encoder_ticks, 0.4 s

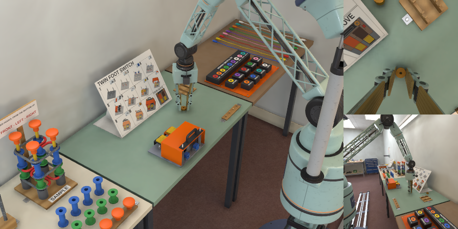R joints 5 47 109 0 24 42, 768 -69 29, 0 0 -100, -74 -67 0, 28. Torso joints 154. Base. Camera -326 1623 1443, 46 -66 -59, -82 -57 1
2109,2578,3286,2049,2325,2531,28,154,0,0,2048

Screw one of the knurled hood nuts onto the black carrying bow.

2108,2564,3290,2050,2335,2533,0,154,0,0,2048
